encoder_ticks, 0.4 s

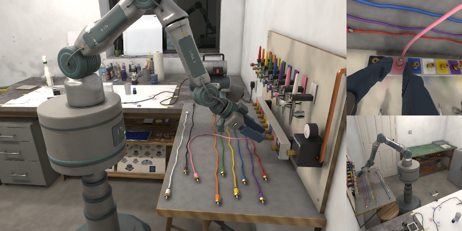R joints 16 50 107 -39 -33 35, 732 -107 945, 79 14 -60, 1 97 24, 28. Torso joints 266. Base. Camera 545 -966 1363, -14 91 -38, 99 13 -4
2226,2615,3260,1604,1668,2449,28,266,0,0,2048

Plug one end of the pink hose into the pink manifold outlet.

2228,2634,3271,1646,1610,2398,24,266,0,0,2048
